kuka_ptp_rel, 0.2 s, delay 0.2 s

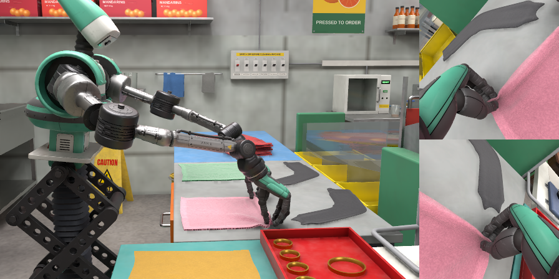R joints 64 56 -70 74 64 -47 20, 605 -372 815, -8 -1 -100, 100 2 -8, 4, tips 15 32 125, 22 51 125, 4 51 126, -13 49 122, -27 49 110. L joints 76 -13 -88 39 48 -55 50, 602 -146 816, -7 1 -100, -97 22 7, 3, tips 16 -33 125, 21 -51 126, 4 -50 126, -13 -47 122, -28 -49 109. Torso joints 263. Base. Camera 349 -1511 1240, 7 98 -17, 100 -7 0

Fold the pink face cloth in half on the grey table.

R: PTP_REL {A1 0.03, A2 -0.01, A3 0.02, A4 0.00, A5 0.03, A6 -0.08, A7 -0.03}
R: GRIP(0.0)
R: SET_thumb({thumb_x 4.0, thumb_y 28.0, thumb_z -16.0})
R: SET_index({index_x -2.5, index_y -14.8, index_z -7.9})
R: SET_middle({middle_x 0.9, middle_y -9.3, middle_z -4.7})
L: PTP_REL {A1 -0.10, A2 -0.08, A3 0.03, A4 -0.35, A5 0.06, A6 0.20, A7 -0.23}
L: GRIP(0.0)
L: SET_thumb({thumb_x 4.1, thumb_y -24.0, thumb_z -15.9})
L: SET_index({index_x -1.1, index_y 13.0, index_z -7.7})
L: SET_middle({middle_x 0.2, middle_y 7.1, middle_z -4.0})
